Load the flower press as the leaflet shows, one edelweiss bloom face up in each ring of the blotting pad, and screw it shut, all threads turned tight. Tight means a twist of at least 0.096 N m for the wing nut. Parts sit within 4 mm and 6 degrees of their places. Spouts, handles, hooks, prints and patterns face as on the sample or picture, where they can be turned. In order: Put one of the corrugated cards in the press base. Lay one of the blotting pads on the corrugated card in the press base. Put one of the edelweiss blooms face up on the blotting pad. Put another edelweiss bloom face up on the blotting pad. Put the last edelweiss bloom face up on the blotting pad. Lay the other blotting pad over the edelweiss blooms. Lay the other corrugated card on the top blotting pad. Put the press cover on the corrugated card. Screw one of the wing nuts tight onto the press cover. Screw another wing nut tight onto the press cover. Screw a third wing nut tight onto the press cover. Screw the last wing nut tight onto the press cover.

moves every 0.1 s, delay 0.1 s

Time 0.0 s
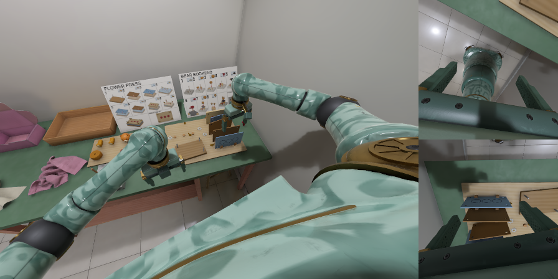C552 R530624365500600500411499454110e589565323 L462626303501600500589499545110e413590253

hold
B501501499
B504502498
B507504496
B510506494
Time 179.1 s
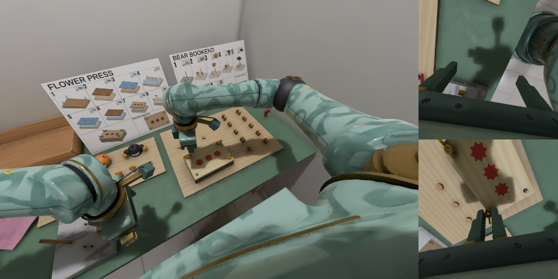C552 R484607316500600501522501402012e554557333 L453604267501600500554499416110e383536249

R510500451499478499500
R508505464499482500500
R505508478499487500500
R502506490499493500500
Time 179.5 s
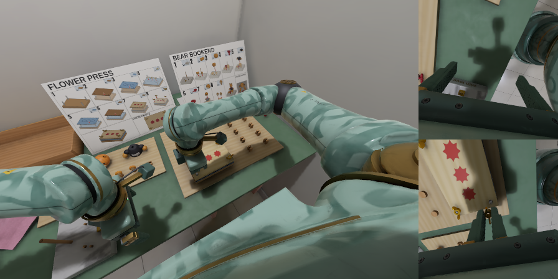C552 R487608300500600501547501412012e552560332 L453604267501600500554499416110e383536249

hold
R500500499
hold
R501501500
R502508502500499499500
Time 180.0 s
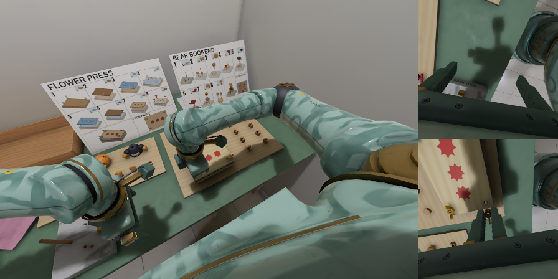C552 R488609299500600500549500413012e552561332 L453604267501600500554499416110e383535249

R504514505500497499500
R504514504
R502511501
R500509500
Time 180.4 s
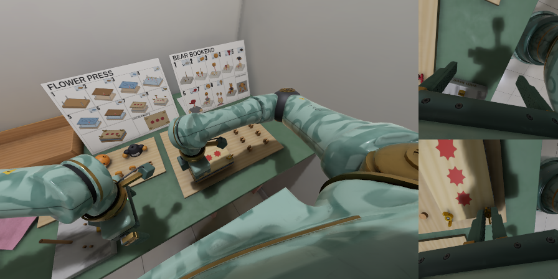C552 R489615301500600500551500414012e555565330 L453604267501600500554499416110e383535249

R500507500
R500504499
R500503500500504500500
R500503500500523500500e501502499
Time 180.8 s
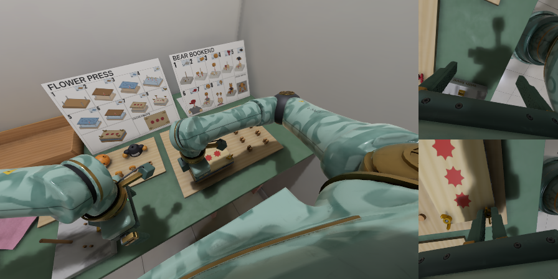C552 R489616301500600500549500413012e555566330 L453604267501600500554500416110e383536249

R500503500501544500500
R500503500501554501500
R500503500500555501500
R500503500500555501500e499495502
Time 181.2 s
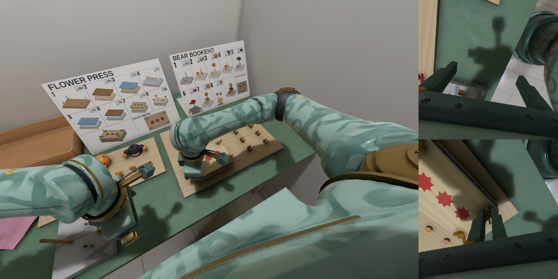C552 R489616301500600500479500402012e554562332 L453604267501600500554500416110e383536249

R500503501501556501500
R500503501501556501500
R500503501501556501500e499494502
R500503501501552500500
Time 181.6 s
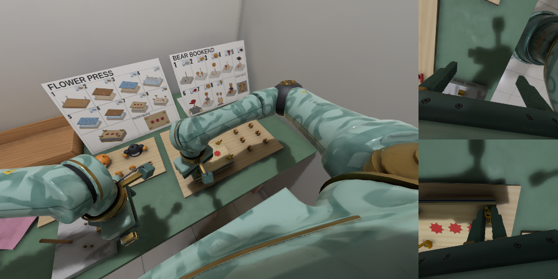C552 R489616301500600500413500450012e554558333 L453604267501600500554500416110e383535249

R500503501500545500500
R500503501501528501500
hold
R501503501500502500500
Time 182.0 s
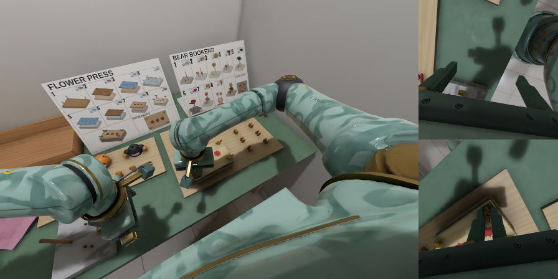C552 R489616301500600500400500490012e553556334 L453604267501600500554500416110e383535249

hold
hold
R500500500500500500500
hold
hold
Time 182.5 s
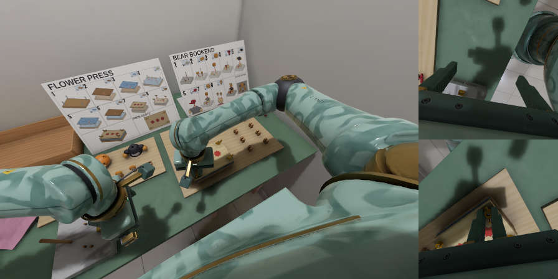C552 R489616300500600500400500491012e553556333 L453604267501600500554499416110e383535249

hold
R501502501500499500530
R501503501501497500500
R501503501501490500500
R500500500500482500500
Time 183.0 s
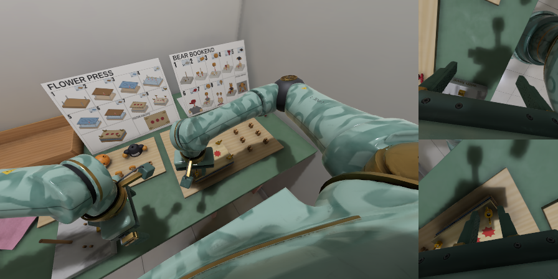C552 R489617301500600501401500487042e554557333 L453604267501600500554499416110e383535249

R500499499500474500500
R500499499500466500500
R500498499500457499500e501508498
R500498499500449499500
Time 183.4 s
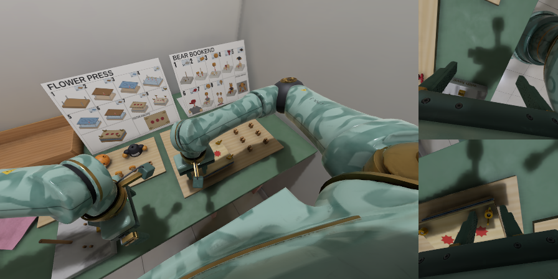C552 R489617301500600500416500445042e554559333 L453604267501600500554499416110e383535249

R500499499500446499500
R500498499500446500500
R500498499500445500500e502511496
R500499499500445499500
